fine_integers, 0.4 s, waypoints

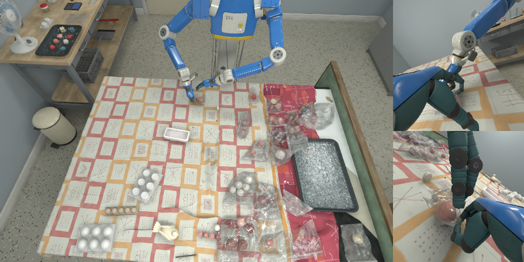R 451 -254 762, -4 21 -98, 98 19 -1, 0, tips 18 38 106, 19 50 108, 7 45 63. L 395 -173 851, -29 -30 -91, -38 91 -18, 96, tips 15 12 123, 21 -106 124, 4 -106 125. Base. Camera 1497 -142 2072, -51 -4 -86, -7 100 -1
45103,-25412,76170,-18919,-22865,-1964,0,1763,3753,10611,1945,5036,10787,662,4480,6261,39456,-17347,85096,4938,-27268,3500,9600,1532,1192,12309,2148,-10558,12422,393,-10632,12547,0,0,0

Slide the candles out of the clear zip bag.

45114,-25390,76199,-18906,-22899,-1933,0,2036,5671,9374,2334,3267,9412,661,4457,6277,42861,-17194,85753,2303,-30550,1050,9600,1531,1165,12354,2131,-10555,12480,403,-10588,12538,9,0,-2
